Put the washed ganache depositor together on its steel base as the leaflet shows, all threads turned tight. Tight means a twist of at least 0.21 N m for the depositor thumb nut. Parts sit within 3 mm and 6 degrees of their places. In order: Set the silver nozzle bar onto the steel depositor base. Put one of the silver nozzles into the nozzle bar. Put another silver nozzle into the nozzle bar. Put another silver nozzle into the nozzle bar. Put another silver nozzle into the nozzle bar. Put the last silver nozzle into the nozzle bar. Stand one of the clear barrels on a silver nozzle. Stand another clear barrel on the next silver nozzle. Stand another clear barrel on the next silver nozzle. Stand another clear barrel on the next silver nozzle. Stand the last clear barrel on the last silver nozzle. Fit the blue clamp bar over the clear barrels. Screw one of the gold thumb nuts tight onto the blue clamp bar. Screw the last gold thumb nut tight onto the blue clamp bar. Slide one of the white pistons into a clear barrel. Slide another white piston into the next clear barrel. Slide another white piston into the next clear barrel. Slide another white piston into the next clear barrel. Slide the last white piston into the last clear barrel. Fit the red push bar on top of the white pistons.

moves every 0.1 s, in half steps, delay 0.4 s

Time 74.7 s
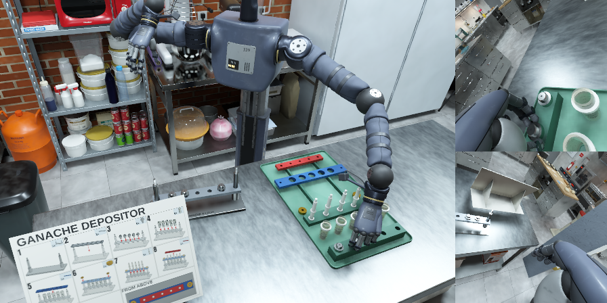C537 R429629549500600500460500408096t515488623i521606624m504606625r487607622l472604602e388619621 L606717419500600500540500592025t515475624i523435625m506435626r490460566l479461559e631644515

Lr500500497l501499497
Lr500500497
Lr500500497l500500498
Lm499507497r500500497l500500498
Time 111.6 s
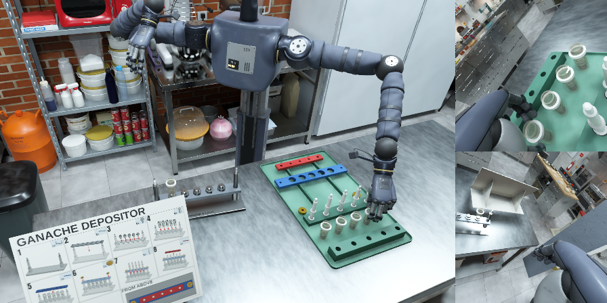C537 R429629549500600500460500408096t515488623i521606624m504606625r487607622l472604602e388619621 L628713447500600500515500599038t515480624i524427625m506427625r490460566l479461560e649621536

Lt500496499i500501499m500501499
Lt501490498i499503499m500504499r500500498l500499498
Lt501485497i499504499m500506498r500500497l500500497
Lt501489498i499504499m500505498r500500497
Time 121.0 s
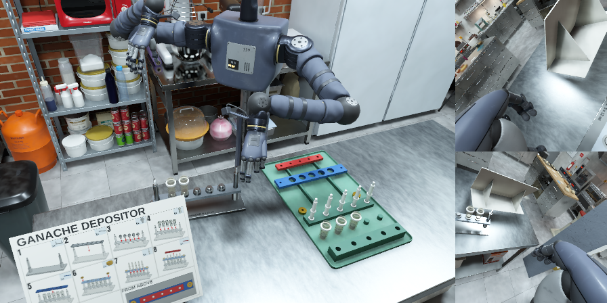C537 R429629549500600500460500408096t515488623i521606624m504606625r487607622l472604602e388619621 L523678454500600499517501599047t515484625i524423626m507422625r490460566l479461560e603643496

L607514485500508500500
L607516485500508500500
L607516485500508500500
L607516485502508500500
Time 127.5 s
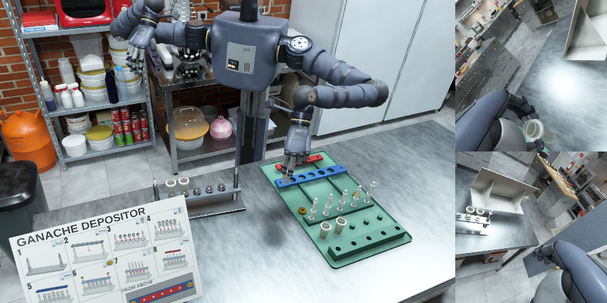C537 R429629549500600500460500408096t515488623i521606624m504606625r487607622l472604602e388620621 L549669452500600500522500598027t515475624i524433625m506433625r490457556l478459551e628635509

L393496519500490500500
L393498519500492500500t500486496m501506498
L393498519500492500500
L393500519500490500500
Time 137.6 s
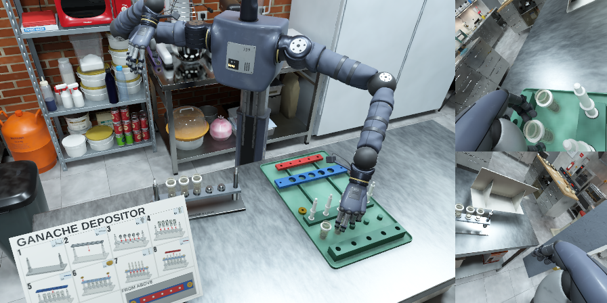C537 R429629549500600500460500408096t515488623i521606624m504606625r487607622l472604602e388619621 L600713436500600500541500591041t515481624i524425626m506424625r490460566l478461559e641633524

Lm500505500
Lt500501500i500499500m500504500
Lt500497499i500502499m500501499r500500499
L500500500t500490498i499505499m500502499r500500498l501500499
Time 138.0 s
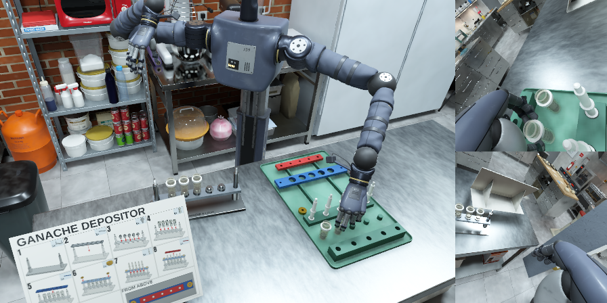C537 R429629549500600500460500408096t515488623i521606624m504606625r487607622l472604602e388619621 L600713436500600500541500591032t515478624i524432625m506430625r490460566l478461559e641633524

Lt501488498i499506499m500503499r500500497l501500497
Lm500504499r500500497
Li499506498m500505498r500500497l501500497
Lr500500497
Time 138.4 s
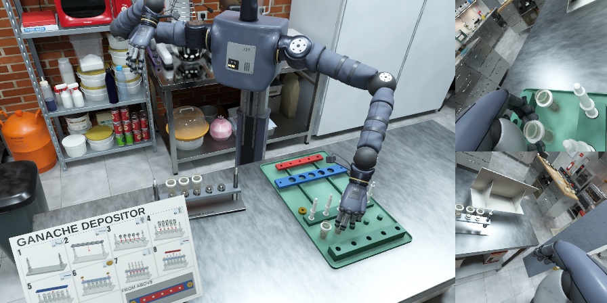C537 R429629549500600500460500408096t515488623i521606624m504606625r487607622l472604602e388619621 L600713436500600500541500591030t515478624i524433625m506433625r490460566l478461559e641633524

Lt501490498r500500497l500500498
hold
Lt501489498m500504499r500500497l500500498
L500484500
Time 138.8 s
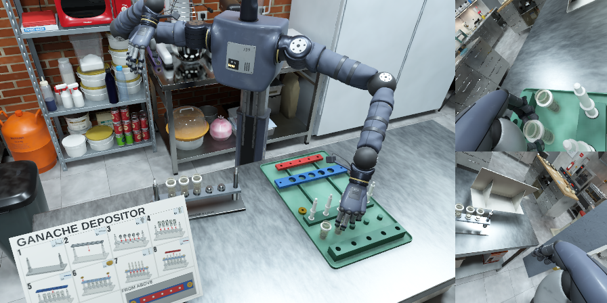C537 R429629549500600500460500408096t515488623i521606624m504606625r487607622l472604602e388619621 L600713436500600500541500591028t515476624i524433625m506433625r490460562l479461556e641633524

L500456500
L500426500r500499498l500499499
L498406502
L494396504500504500500i499507499l500499499
L484396505500510500500r499499499l500499499
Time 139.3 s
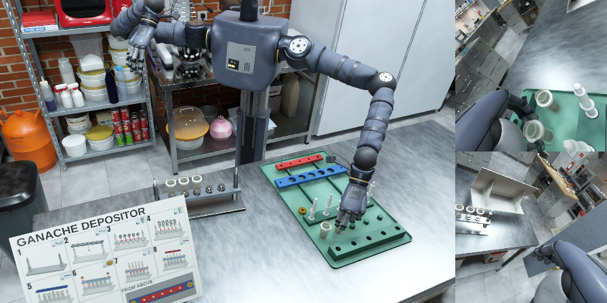C537 R429629549500600500460500408096t515488623i521606624m504606625r487607622l472604602e388619621 L600712436500600500541500591028t515476624i524433625m506433625r490460559l479461553e642632524

L466410508500518500500t501488497m500505498
L449434514502528500500t501487497i499508498m500506498r499498499l500499499
L439458515502536500500t501486497
L437476517500538500500
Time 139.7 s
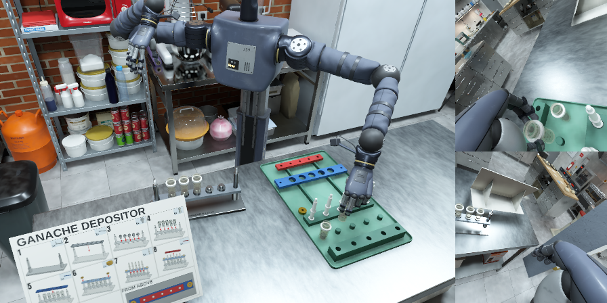C537 R429629549500600500460500408096t515488623i521606624m504606625r487607622l472604602e388619621 L599693437500600500542500591028t515476624i524433625m506433625r491459557l478460552e644626528

L437484517500536500500
L437488517500536500500
L437488517500536502500
L437490517502536502500
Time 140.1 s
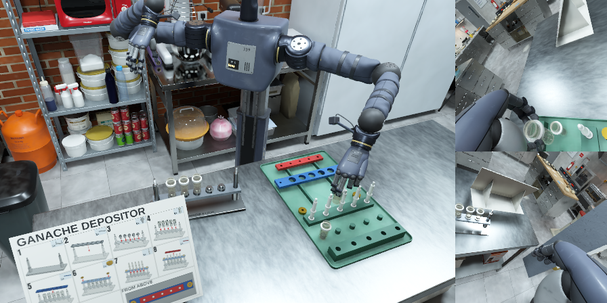C537 R429629549500600500460500408096t515488623i521606624m504606625r487607622l472604602e388619621 L589677439500600500559500581027t515476624i524434626m506433625r490457556l478458551e644626527

L437490517502536500500e475508469
L437490517500536500500e473508469
L437488517500536500500
L437490519500536500500
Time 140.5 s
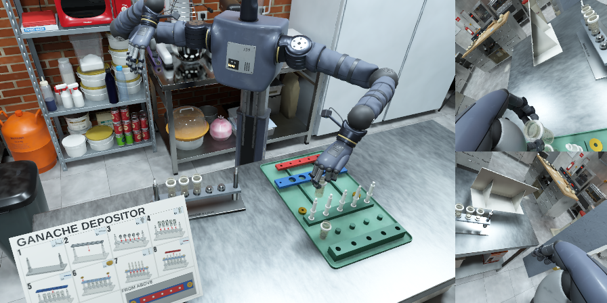C537 R429629549500600500460500408096t515488623i521606624m504606625r487607622l472604602e388619621 L575674443500600499579500561027t515476624i524434626m506433625r490457556l478458551e640629522

L439488517500536500500
L439490517500536500500
L437490517500536502500
L437490517502536502500
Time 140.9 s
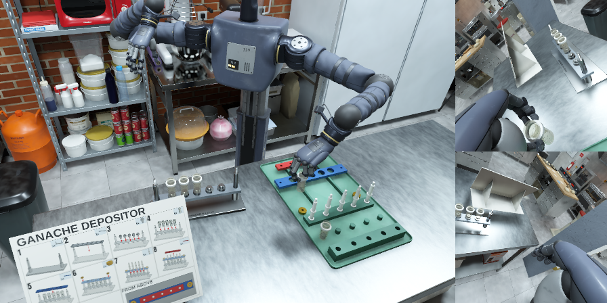C537 R429629549500600500460500408096t515488623i521606624m504606625r487607622l472604602e388619621 L561672447500600500593500537027t515476624i524434626m506433625r490457556l478458551e634631514

L437490517500536500500
L437490517500536500500
L437490519500536500500
L437492519500536500500e442498467
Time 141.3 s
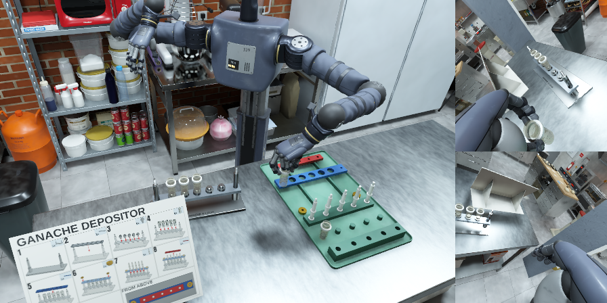C537 R429629549500600500460500408096t515488623i521606624m504606625r487607622l472604602e388619621 L547670451500600499599500510027t515476624i524434626m506433625r490457556l478458551e625635507

L437494517500536500500
L437496517500536500500
L437496519500536500500
L437496517500536500500
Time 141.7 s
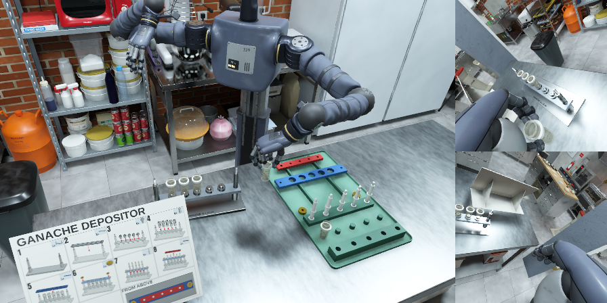C537 R429629549500600500460500408096t515488623i521606624m504606625r487607622l472604602e388619621 L533668455500600500598500482027t515476624i524434626m506433625r490457556l478458551e613637499

L437498517500536500500
L437500519500536500500
L437498519500536500500
L437498517500536500500
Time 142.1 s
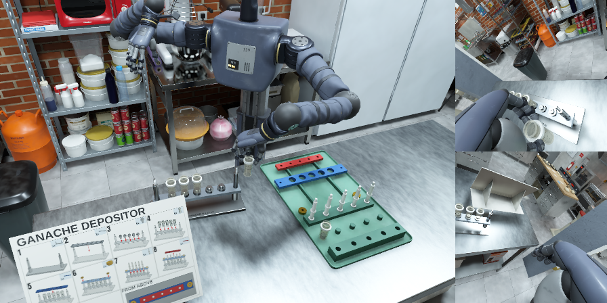C537 R429629549500600500460500408096t515488623i521606624m504606625r487607622l472604602e388619621 L519667459500600500590500455027t515476624i524434626m506433625r490457556l478458551e599637493

L437504517498534500500e420486494
L437512519498534500500e418486498
L445534515500532500500e426500506
L461566512500522500500e445522509
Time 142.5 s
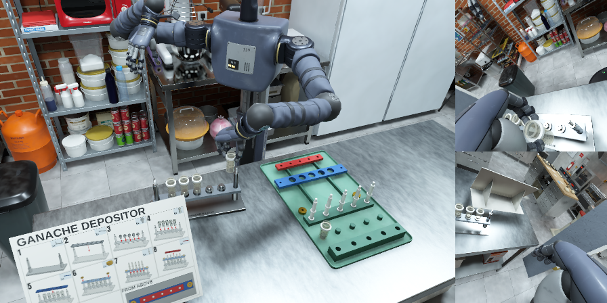C537 R429629549500600500460500408096t515488623i521606624m504606625r487607622l472604602e388619621 L506666462500600500574500432027t515476624i524434626m506433625r490457556l478458551e581636489

L480580507500512500500e471532511
L494572502
L502548498
L502520500
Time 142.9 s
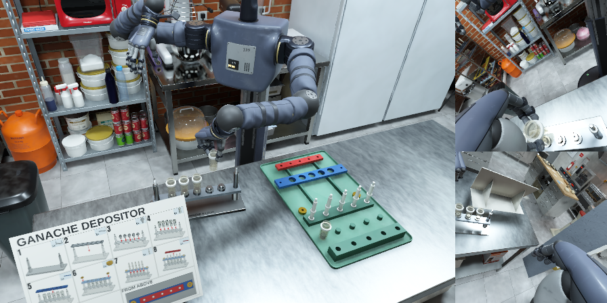C537 R429629549500600500460500408096t515488623i521606624m504606625r487607622l472604602e388620621 L492670466500600500554500416027t515476624i524434626m506433625r490457556l478458551e564634489

hold
hold
L500500500
L502508500502500498500
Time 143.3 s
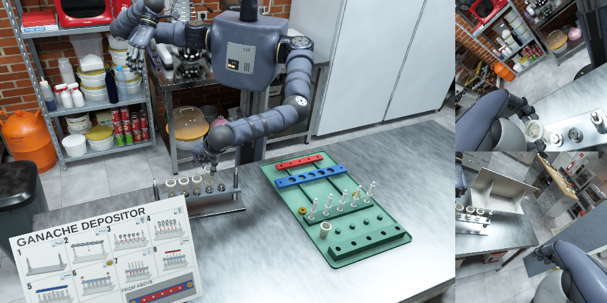C537 R429629549500600500460500408096t515488623i521606624m504606625r487607622l472604602e388619621 L489685467500600500549500413027t515476624i524434626m506433625r490457556l478458551e559640491

L502520500504500494500
L498524500504500494500
L498518500
L500512502
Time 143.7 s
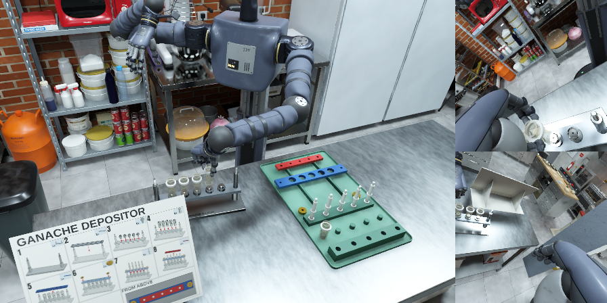C537 R429629549500600500460500408096t515488623i521606624m504606625r487607622l472604602e388619621 L489685467500600500549500413027t515476624i524434626m506433625r490457556l478458551e560641491

L502510502
L502512500
L500514500
L498510500
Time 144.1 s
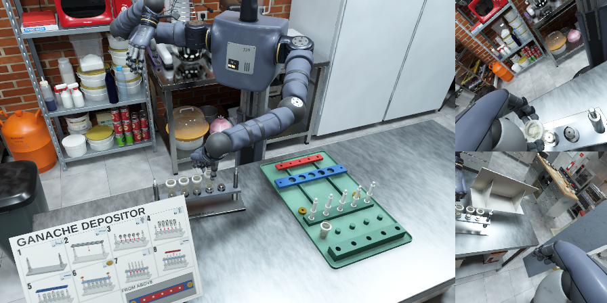C537 R429629549500600500460500408096t515488623i521606624m504606625r487607622l472604602e388619621 L489690467503600503549501413027t515476624i524434626m506433625r490457556l478458551e556642492

L500504500
hold
hold
Lt502486497i499509498m500505499
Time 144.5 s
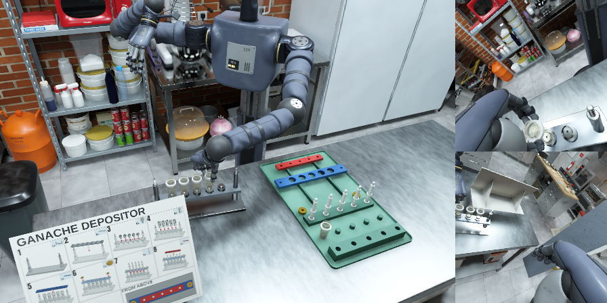C537 R429629549500600500460500408096t515488623i521606624m504606625r487607622l472604602e388619621 L489692467503600503549501413027t515476624i524434626m506433625r490457556l478458551e556643492

Lt501493499i499504499m500503500
Lt499500500i499500500m500501500
Lt500501500i500498500m500499500
Lt500502500i500497500m500497500
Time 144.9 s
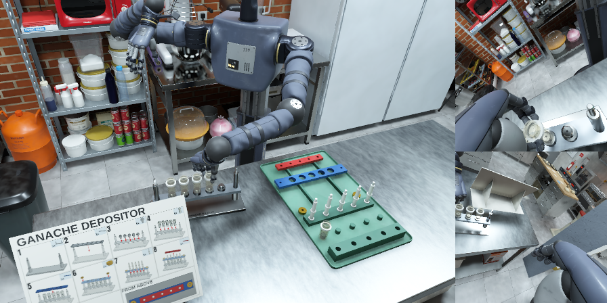C537 R429629549500600500460500408096t515488623i521606624m504606625r487607622l472604602e388619621 L489693467503600503549501413027t515476624i524434626m506433625r490457556l478458551e556643492

Lt500503500i500496500m500496500
Lt500507500i500491500m500492500r500501502l500501501
Lm500493500r501503503l501503503
Lt500504500r500502506l500501504
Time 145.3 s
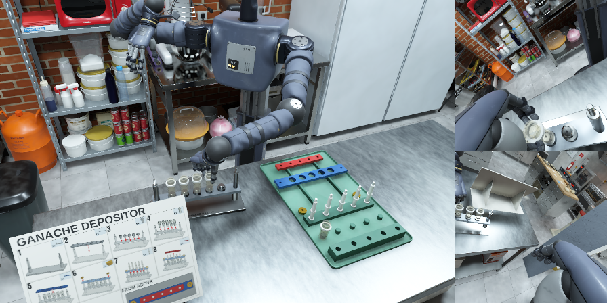C537 R429629549500600500460500408096t515488623i521606624m504606625r487607622l472604602e388619621 L489693467503600503549501413030t515477625i524432626m506432626r490457556l478458551e556643492

Lm500498500r500501504l501501503
Lr500500503l501500505
Lr500500502
Lr500500502l500500504
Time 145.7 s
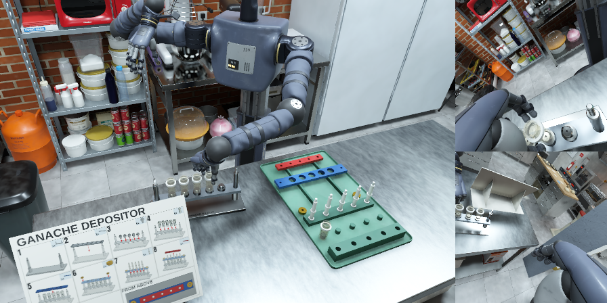C537 R429629549500600500460500408096t515488623i521606624m504606625r487607622l472604602e388619621 L489693467503600503549501413044t515483625i524424626m506424626r490459558l478460552e556643492

Lr500500502l500500502
L500498500r500500502
L500482500r500500502
L500456500
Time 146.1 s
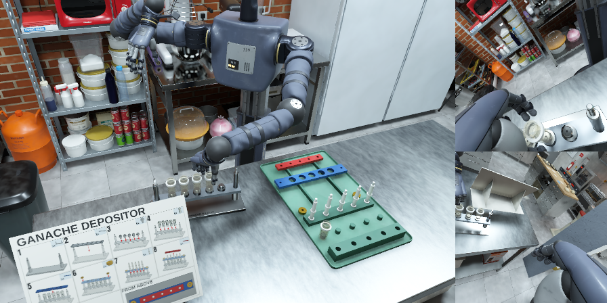C537 R429629549500600500460500408096t515488623i521606624m504606625r487607622l472604602e388619621 L489693467503600503549501413047t515485625i524422626m506423626r490460562l479461558e556643492

L512438497500496500500
L531430489500490500500e541470486
L557442479500482502500
L582472470498474502500
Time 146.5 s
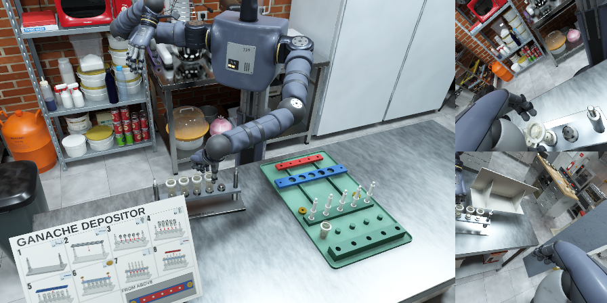C537 R429629549500600500460500408096t515488623i521606624m504606625r487607622l472604602e388619621 L489690467503600503549501413047t515485625i524422626m506422626r490460565l479461560e556643492

L596494465498468502500
L600502465500466502500
L598504465500466502500e599504513
L596506465498468502500e593498517
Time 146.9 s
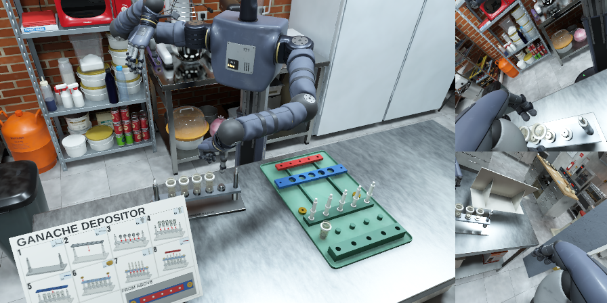C537 R429629549500600500460500408096t515488623i521606624m504606625r487607622l472604602e388619621 L498677464502600502558500418047t515485625i524422626m506422626r490460566l479461560e566638489

L596508465498468502500
L596510465500466500500
L596516465500466500500
L594518465500468500500
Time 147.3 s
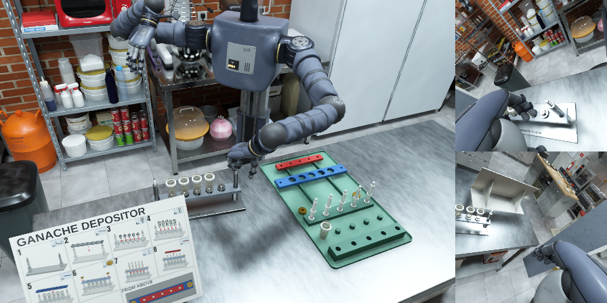C537 R429629549500600500460500408096t515488623i521606624m504606625r487607622l472604602e388620621 L520678456500600501577500436047t515485625i524422626m506422626r490460566l479461560e588640491

L594520465500468500500
L594520465500466500500e553492527
L594520465498466498500
L596518467498468498500
